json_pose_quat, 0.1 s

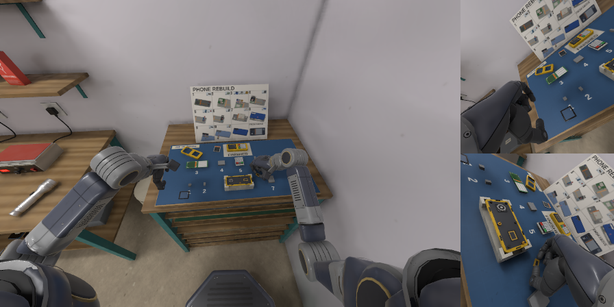R 537 -141 10, 0 0 -100, 78 63 0, 6, tips 17 32 106, 18 61 107, 6 43 74, -10 40 66, -22 39 59. L 434 222 147, 0 0 -100, -100 -6 0, 24, tips 16 -19 106, 16 -74 108, 7 -43 74, -10 -40 66, -21 -39 60. Base. Camera 113 -1 606, 69 -1 -72, -2 -100 0
{"right": {"position": [0.537, -0.141, 0.010], "rotation": [0.001, -0.429, -0.903, 0.000], "gripper": 0.006, "thumb": [0.017, 0.032, 0.106], "index": [0.018, 0.061, 0.107], "middle": [0.006, 0.043, 0.074], "ring": [-0.010, 0.040, 0.066], "little": [-0.022, 0.039, 0.059]}, "left": {"position": [0.434, 0.222, 0.147], "rotation": [0.000, -0.728, 0.685, -0.003], "gripper": 0.024, "thumb": [0.016, -0.019, 0.106], "index": [0.016, -0.074, 0.108], "middle": [0.007, -0.043, 0.074], "ring": [-0.010, -0.040, 0.066], "little": [-0.021, -0.039, 0.060]}, "base": [0.000, 0.000, 0.000]}

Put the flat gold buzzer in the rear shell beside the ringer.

{"right": {"position": [0.536, -0.142, 0.008], "rotation": [0.001, -0.429, -0.903, 0.001], "gripper": 0.002, "thumb": [0.018, 0.034, 0.104], "index": [0.019, 0.059, 0.106], "middle": [0.006, 0.043, 0.072], "ring": [-0.010, 0.040, 0.064], "little": [-0.021, 0.039, 0.057]}, "left": {"position": [0.435, 0.222, 0.147], "gripper": 0.025, "index": [0.016, -0.075, 0.107]}}
